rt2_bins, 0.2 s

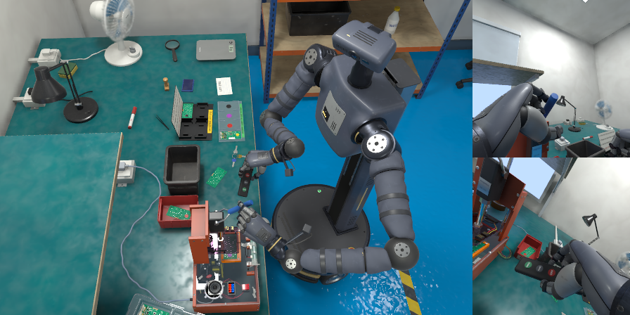R 445 17 219, 38 -4 -92, 87 -32 37, 20, tips 16 23 124, 16 69 125, 6 45 63, -10 43 56, -22 42 51. L 524 223 372, 14 -94 -32, -59 18 -79, 27, tips 15 -17 124, 15 -76 125, 7 -43 74, -10 -40 66, -22 -39 60. Base. Camera 760 839 1542, -19 -56 -81, -95 32 0

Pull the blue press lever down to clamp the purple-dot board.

0 128 128 128 128 128 128 242 128 128 128 128 128 128 128 128 128 128 128 128 128 128 128 121 130 105 122 106 128 186 128 128 128 128 129 128 128 128 128 128 128 128 128 128 128 128 128 128
